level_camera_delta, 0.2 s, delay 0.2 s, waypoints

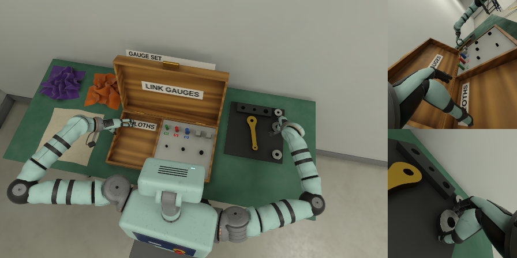R 427 1087 431, 0 100 0, 19 0 98, 49, tips 13 9 105, 18 70 105, 3 71 105. L -326 979 379, 24 97 9, -90 26 -36, 81, tips 13 10 103, 18 -89 104, 3 -90 105. Base. Camera 1107, 0 93 36, 100 0 0

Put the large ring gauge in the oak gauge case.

R500490500500500500486t502529494i499480497m500489498 L499500500i500500500 B500499500
